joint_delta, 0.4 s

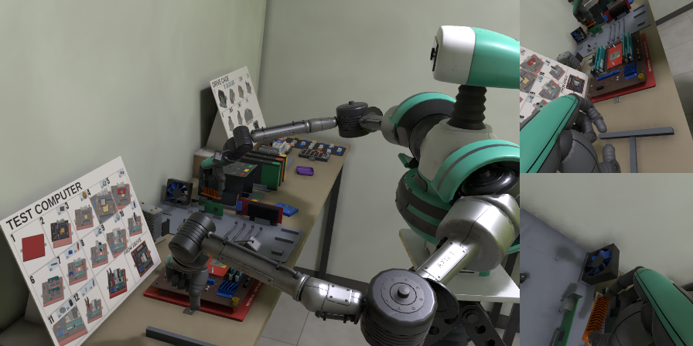R joints 69 65 -80 77 47 -56 55, 567 -505 908, -6 -12 -99, 86 -51 1, 29, tips 15 17 124, 16 77 126, 6 44 63, -10 41 58, -20 38 54. L joints 60 47 -54 81 98 -75 -56, 526 194 967, -1 0 -100, -18 98 0, 8, tips 18 -30 107, 18 -64 108, 7 -44 74, -10 -41 66, -22 -39 60. Torso joints 318. Base. Camera 434 1057 1565, -1 -94 -35, -99 -3 10

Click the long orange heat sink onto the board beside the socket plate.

R522522478689456399594485t503532491i502468491m500500501r500500499l501501500 L499499500499500501499499t501500499i500500500m500500500l500499500 T501 B500500500
